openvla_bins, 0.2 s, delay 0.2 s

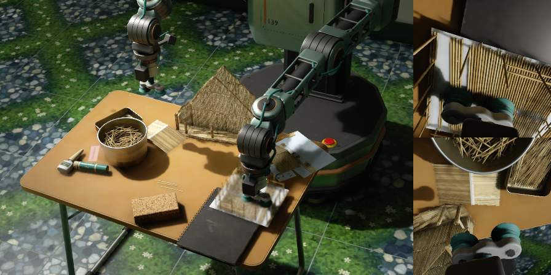R -146 -125 1855, 6 78 63, -89 -25 39, 40. L 123 157 1683, 6 78 62, -89 -24 39, 40. Camera 1193, -6 -78 -63

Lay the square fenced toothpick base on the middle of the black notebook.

128 128 128 128 128 128 255 122 133 121 119 124 133 255
